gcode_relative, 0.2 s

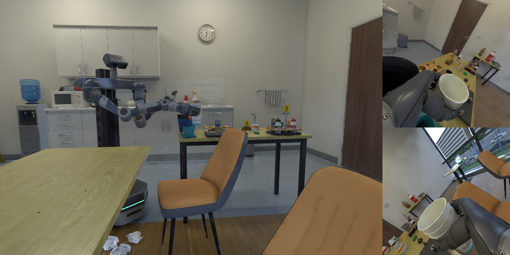R 678 300 944, 37 89 -26, 93 -38 0, 77, tips 15 2 125, 21 93 126, 4 93 125, -13 91 122, -28 90 109. L 487 458 928, 86 6 -50, 7 -100 1, 64, tips 15 -9 125, 21 -87 125, 4 -88 126, -13 -84 122, -28 -85 109. Base. Camera 1750 -940 1022, -67 73 -13, 74 67 -1

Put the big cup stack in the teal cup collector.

T1 G91 G1 X0.0 Y0.0 Z0.0 A0.0 B0.0 C0.0 S62.0
T2 G91 G1 X-6.2 Y-6.0 Z-9.3 A-0.1 B0.0 C5.8 S49.3
